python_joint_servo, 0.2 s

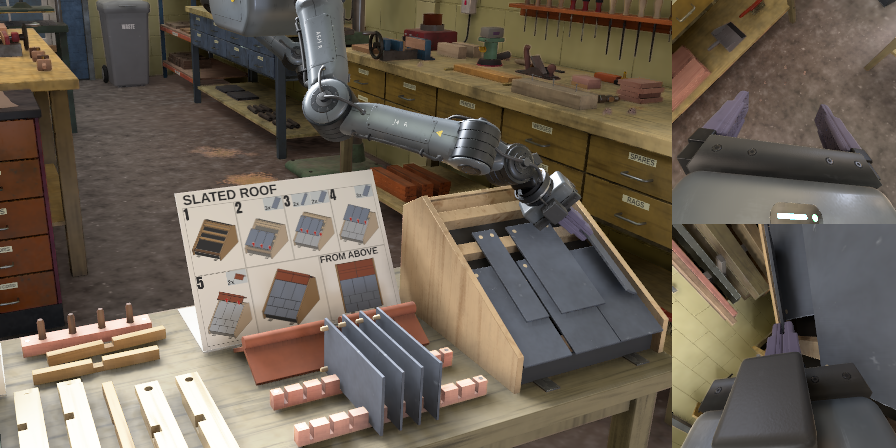R joints -18 35 51 72 -51 -12 135, 364 -733 184, 75 -16 -64, -53 42 -74, 4. L joints -3 74 -38 101 -15 -2 -147, 428 383 140, 55 -38 -74, -75 -61 -25, 94. Torso joints 544. Base. Camera -597 -1732 671, 39 85 -35, 91 -41 1
right.servo_j([-0.322, 0.615, 0.882, 1.263, -0.887, -0.217, 2.351])
right.gripper.move(0.004)
left.servo_j([-0.059, 1.287, -0.669, 1.770, -0.254, -0.029, -2.559])
left.gripper.move(0.094)
torso.move(0.544)
base.move(0.000, 0.000, 0.000)

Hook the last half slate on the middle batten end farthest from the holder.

right.servo_j([-0.327, 0.628, 0.858, 1.254, -0.897, -0.233, 2.340])
right.gripper.move(0.019)
left.servo_j([-0.060, 1.290, -0.668, 1.770, -0.253, -0.027, -2.558])
